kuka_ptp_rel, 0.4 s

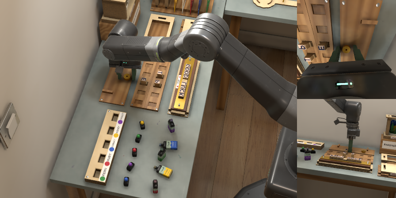R joints 6 70 45 0 64 -112, 743 -142 14, 1 0 -100, 96 27 1, 40. Torso joints 464. Camera 250 849 1432, 22 -53 -82, -93 -36 -2

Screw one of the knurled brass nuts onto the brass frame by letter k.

GRIP(0.4)
